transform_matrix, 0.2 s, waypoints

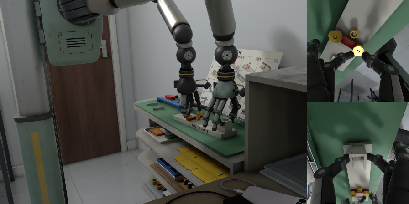R 531 -186 850, 0 0 -100, -96 -29 0, 30, tips 0 -25 144, 23 78 145, 0 23 146, -23 78 145. L 452 -7 839, -3 -1 -100, -69 -72 2, 15, tips 0 17 144, 23 -82 143, 0 -15 145, -23 -84 143. Base. Camera 30 -1125 1203, 24 94 -25, 96 -26 -6
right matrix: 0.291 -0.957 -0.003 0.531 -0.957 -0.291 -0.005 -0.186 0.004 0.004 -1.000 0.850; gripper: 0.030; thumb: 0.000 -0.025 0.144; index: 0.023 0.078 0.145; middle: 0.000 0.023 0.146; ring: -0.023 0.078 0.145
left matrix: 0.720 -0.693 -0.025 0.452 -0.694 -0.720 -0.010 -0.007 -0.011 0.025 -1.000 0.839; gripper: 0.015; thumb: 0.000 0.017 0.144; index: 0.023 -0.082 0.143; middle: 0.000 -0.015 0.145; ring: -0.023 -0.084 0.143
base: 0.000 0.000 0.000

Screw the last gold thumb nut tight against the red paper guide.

right matrix: 0.294 -0.956 -0.002 0.530 -0.956 -0.294 -0.002 -0.186 0.001 0.002 -1.000 0.849; gripper: 0.016; thumb: 0.000 -0.012 0.140; middle: 0.000 0.004 0.139
left matrix: 0.777 -0.629 -0.026 0.452 -0.630 -0.777 -0.011 -0.008 -0.013 0.025 -1.000 0.840; gripper: 0.017; thumb: 0.000 0.018 0.143; index: 0.023 -0.078 0.145; middle: 0.000 -0.017 0.145; ring: -0.023 -0.081 0.144
